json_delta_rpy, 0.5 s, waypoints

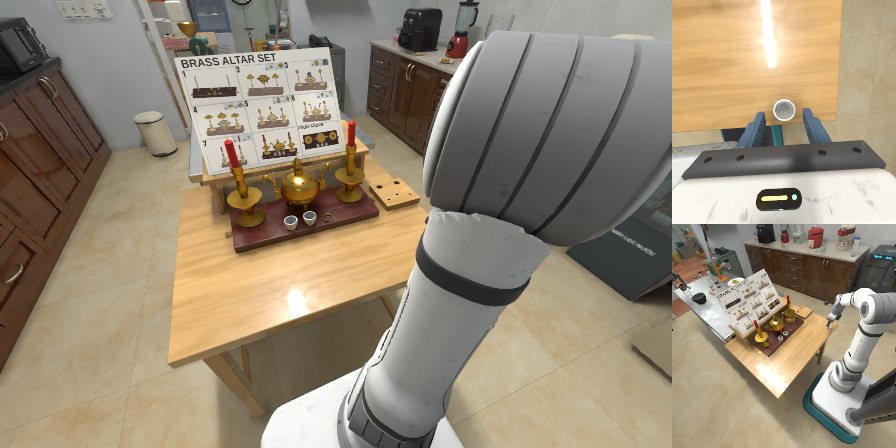R 314 -295 70, 18 -1 -98, -3 -100 0, 53. Base. Head -23 43. Camera 0 118 550, 67 -29 -68, -39 -92 0

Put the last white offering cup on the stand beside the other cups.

{"arm": {"position": {"x": 0.8, "y": -0.2, "z": -39.4}}}
